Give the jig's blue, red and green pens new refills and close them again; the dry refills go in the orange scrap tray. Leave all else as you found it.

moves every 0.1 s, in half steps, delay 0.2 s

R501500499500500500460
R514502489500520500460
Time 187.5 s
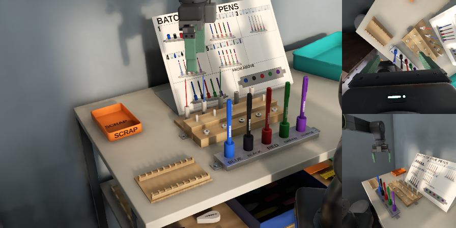C528 R504575452500600500522500598110e571492393

R535506473500552500460
R549516462500578500500
R552528459500596500500
R539536468500590500460
R519538485500570500460
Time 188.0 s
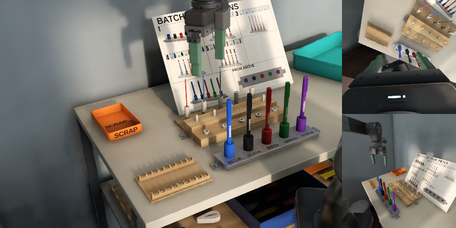C528 R512578446500600500562500579085e577492390

R507530496499544499475
hold
hold
hold
hold
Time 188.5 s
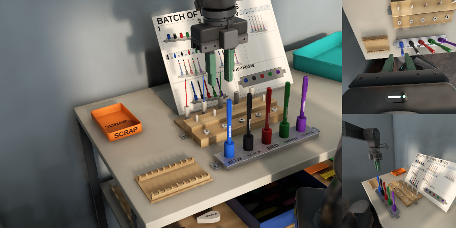C528 R516585443500600500590500543031e581492388

R499500499
R499502499
Re496488501
Re493476504
Re489470505
Re487466507
Re486462508
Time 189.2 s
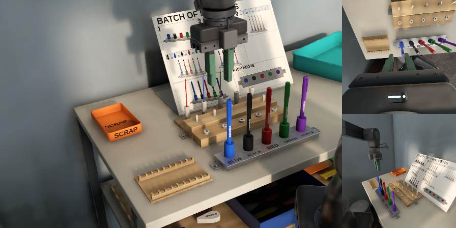C528 R516585443500600500590500543031e580490388

Re484460509
Re481460509
Re483462511
Re484466509
Re486472508
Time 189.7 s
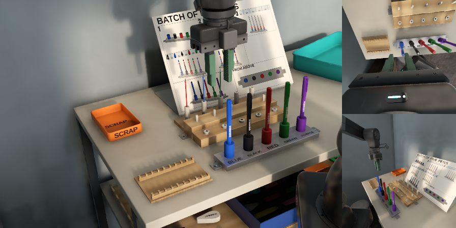C528 R516586443501600500590500543031e575480391

R501498499e490476507
Re493484504
hold
R500498500
hold
